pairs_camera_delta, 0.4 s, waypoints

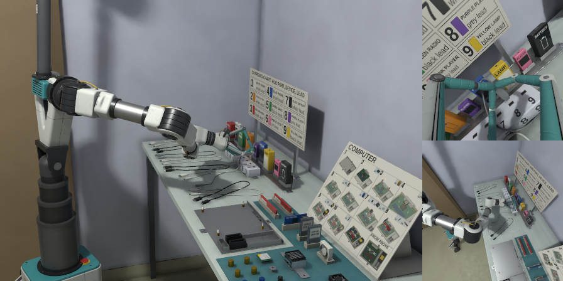R 202 39 2132, 95 22 22, -20 98 -9, 2, tips 0 -2 167, 9 6 168, -7 4 166. Base. Camera 796, 1 -95 -31

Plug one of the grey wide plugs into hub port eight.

position x=-3 y=+11 z=+2 rotation rx=+1.5 ry=+0.5 rz=+1.6 grip=-2 thumb thumb_x=+0 thumb_y=+2 thumb_z=-2 index index_x=-6 index_y=-4 index_z=-3 middle middle_x=+3 middle_y=-1 middle_z=-1 | base forward=+0 left=+0 turn_left=+0.0
